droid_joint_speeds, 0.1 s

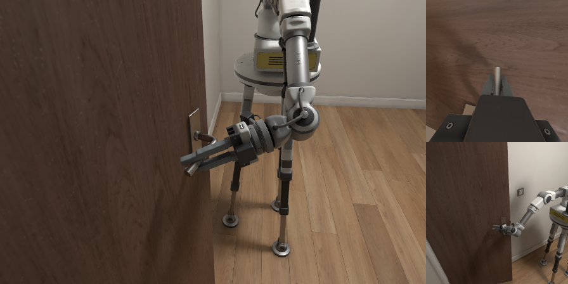R joints -92 78 3 52 -88 69 40, 200 713 1010, 91 30 -29, 29 5 95, 16. Torso joints 416. Camera 70 1165 1386, 14 -81 -57, -99 -15 -3

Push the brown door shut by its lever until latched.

[0.25, -0.15, 0.14, 0.23, 0.16, -0.21, -0.69, 1.00, 0.000]
